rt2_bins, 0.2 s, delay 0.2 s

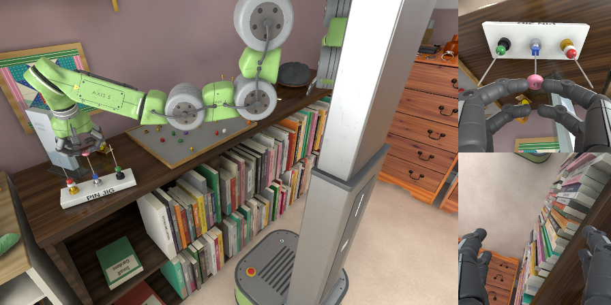R 252 -524 86, 0 -1 -100, 91 41 0, 126, tips 18 -74 147, 18 74 147, -18 74 147, -18 -74 147. L 469 546 152, 33 -9 -94, 26 96 0, 14, tips 18 15 131, 18 -15 131, -18 -12 129, -18 12 130. Base. Camera -303 665 549, 61 -57 -55, -69 -72 -3

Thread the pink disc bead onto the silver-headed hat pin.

0 128 128 128 128 128 128 0 128 128 128 128 128 128 128 128 128 128 128 128 128 129 107 128 128 128 255 128 128 128 128 128 128 128 128 128 128 128 128 128 128 128
